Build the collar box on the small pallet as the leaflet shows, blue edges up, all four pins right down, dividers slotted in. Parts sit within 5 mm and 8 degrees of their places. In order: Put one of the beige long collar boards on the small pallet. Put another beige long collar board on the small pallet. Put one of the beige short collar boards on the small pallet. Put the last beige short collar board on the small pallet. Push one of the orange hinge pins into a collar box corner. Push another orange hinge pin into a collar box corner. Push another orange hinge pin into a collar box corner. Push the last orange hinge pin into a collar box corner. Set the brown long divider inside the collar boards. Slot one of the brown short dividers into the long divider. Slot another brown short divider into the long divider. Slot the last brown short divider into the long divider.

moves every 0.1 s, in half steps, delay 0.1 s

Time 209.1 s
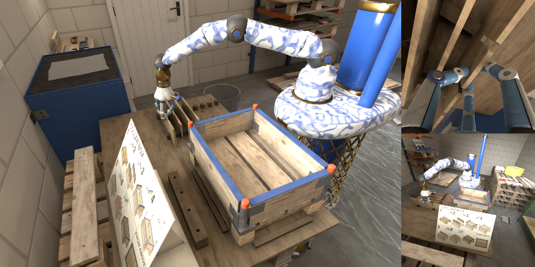C538 R452647480492600496408491463020t500493645i519513649m481513649e531553470

Rt500520490i491491497m509490497
Rt500522488i494490497m507489497
Rt500522486i496489497m506488497
Rt500521486i496488497m505488497
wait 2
R500482500
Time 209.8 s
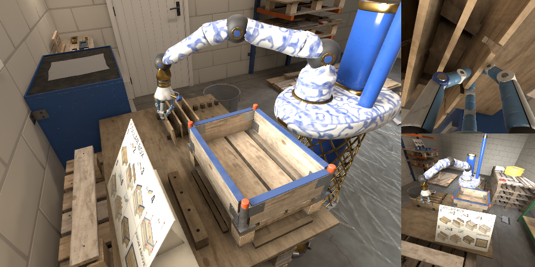C538 R452647480492600496408491463017t500498645i517516650m482516650e531553470

R500460500
R502432499
R503410497
R507390494
R511380489
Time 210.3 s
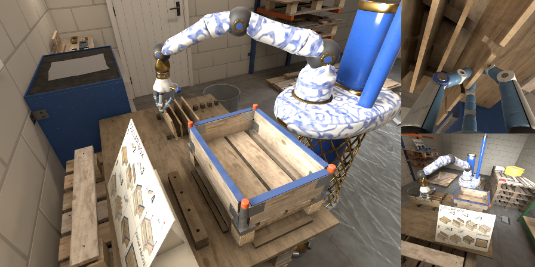C538 R453632480492600496408491463017t500498645i517517650m482517650e535543469

R521378478
R530382467
R542390455
R551398444500500500500
R560410433
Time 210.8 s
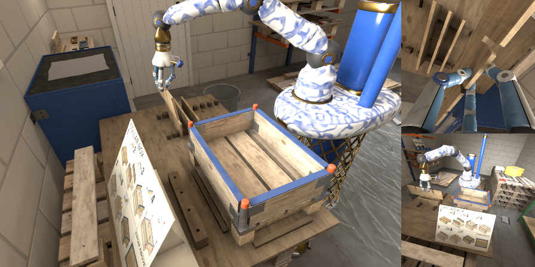C538 R460602472491600496408490463017t500498645i517517650m482517650e547523463

R569422427500500500500
R575440419
R580454413500500500500
R583466410
R586476407501500502500
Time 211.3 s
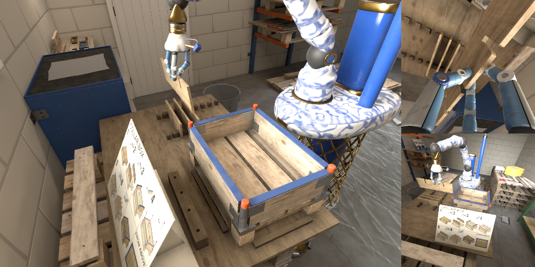C538 R477586453490599496408489463017t500498645i517517650m482517650e563509456

R588488405
R588496405
R586502407500498500500
R585506410
R586512407500500500500
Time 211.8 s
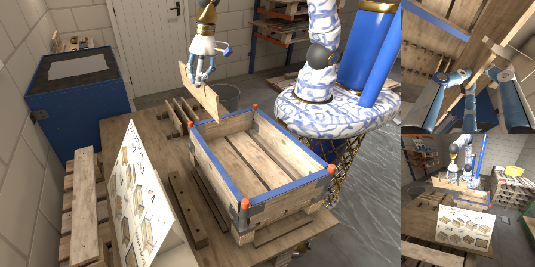C538 R501584426487599497408487462017t500498645i517517650m482517650e585498451

R584516408
R584518408500500500500
R583520410501500502500
R584522412
R580524415
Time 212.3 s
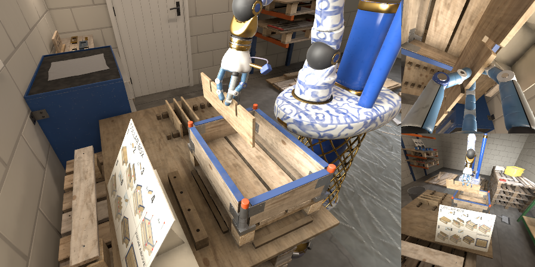C538 R523589402485599497408485463017t500498645i517517650m482517650e593496448

R572522424
R561520435498500501500
R543514453
R529508469
R513502486500500500500
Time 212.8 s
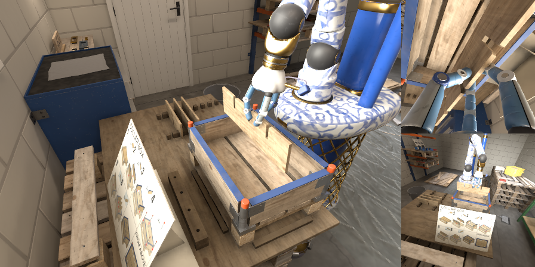C538 R538594385485599497408485463017t500498645i517517650m482517650e595497444

hold
R500498500
hold
hold
R500500500501500502500
R502504501499500504500
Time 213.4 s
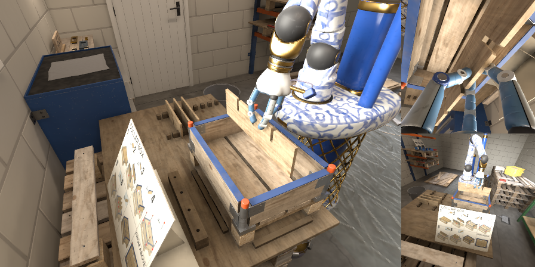C538 R540595383485599497408485463017t500498645i517517650m482517650e595497443

R502508501498500507500
R502510501498500507500
R502508499498500507500
R502508499496500507500
R501508502498500507500
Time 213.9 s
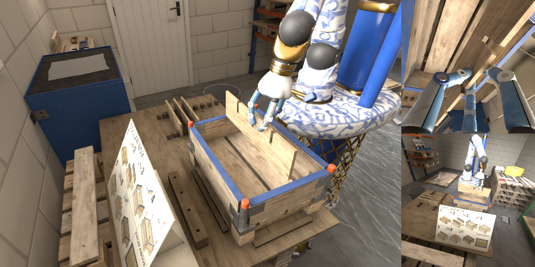C538 R540597383479598495409479463017t500498645i517517650m482517650e596496444

R501512502
R500528500501500502500
R500544500
R501554502
R501558502
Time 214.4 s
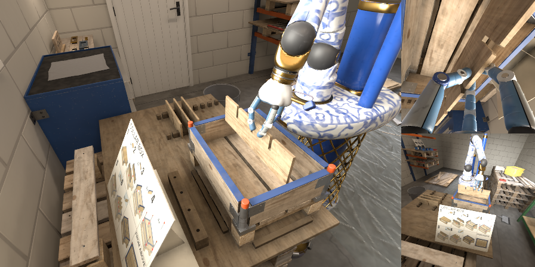C538 R540603383477597494410476463017t500498645i517517650m482517650e595497442

R501560502
R500558500
R500548500
R501536502
R501518502
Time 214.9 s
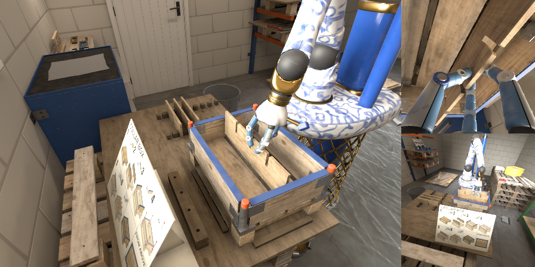C538 R540619383477597494410476463017t500498645i517517650m482517650e589501434

hold
hold
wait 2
R500500500
R500504500498500501500
R500506500
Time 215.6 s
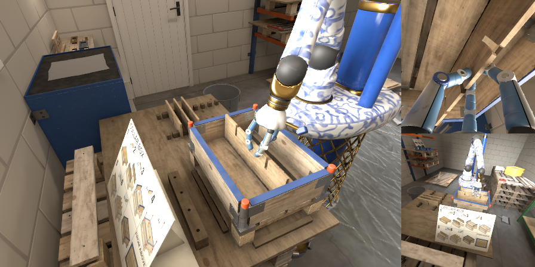C538 R540622383477597493410476463017t500498645i517517650m482517650e588502433

R500508500
R502508499
R502508499
R500508500
R498508501
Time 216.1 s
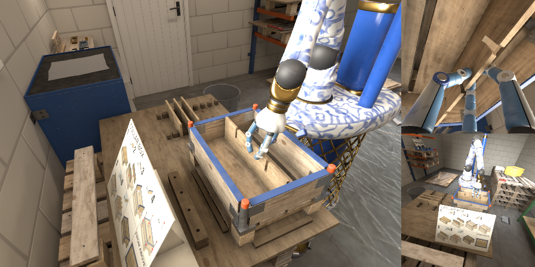C538 R540624383477597493410476463017t500498645i517517650m482517650e587503431

R500508500
R501508502
R501508502
R500508500
R500506500
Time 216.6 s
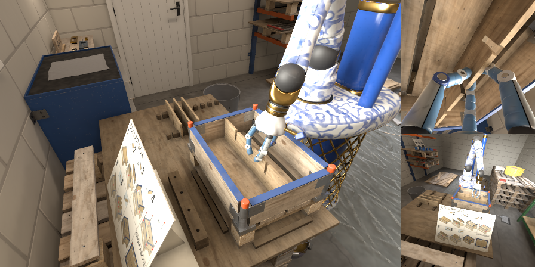C538 R540627383477597493410476463017t500498645i517517650m482517650e586504429

hold
hold
Rt500492498i511506500m489507500
Rt500489499
Rt500489499i511506500m489506500
R500500500t500485500i508504499m492503499
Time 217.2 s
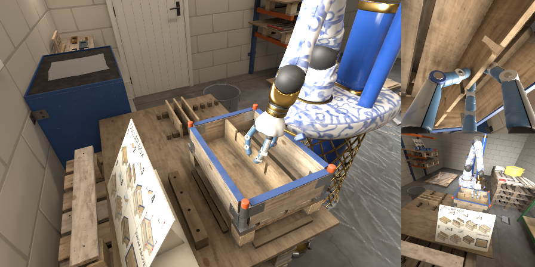C538 R540627383477597493410476463029t500494643i523520650m476520650e586504429

Rt500489502i503498498m498497498
Rt500492503i501495498m500495498
Ri500495498m501495498
Rm500497498
hold
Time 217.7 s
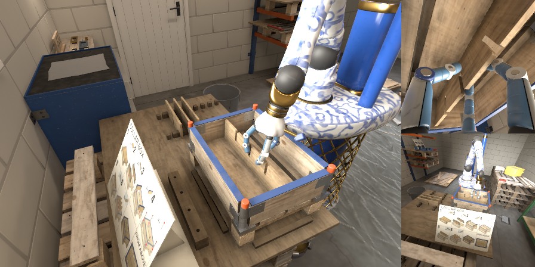C538 R540627383477597493410476463044t500478646i529518647m471518648e586504429

hold
hold
R500482500
R500464500
R500458500t500499500
R497462505
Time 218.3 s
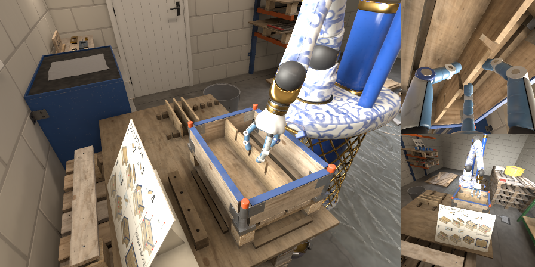C538 R540623383476597493410475463044t500478646i529518647m471517647e588502433

R488470518
R479474537
R467472561501500498500
R455466579501500496500i500499500
R446466596501500496500
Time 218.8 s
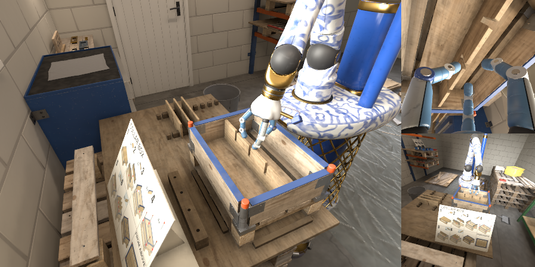C538 R535614393477597493410476463044t500477646i529518647m471517647e590498443

R440472606503500495500
R437482611503500495500
R435492611503500495500
R436502613503500495500
R438512613503500495500
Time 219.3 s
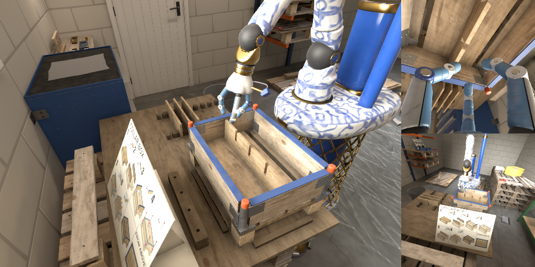C538 R519609421482598494409481463044t500477646i529517647m471517647e587497453

R437522611501500496500
R439528610501500496500
R439536608503500497500
R442544605503500497500
R443554603503500497500
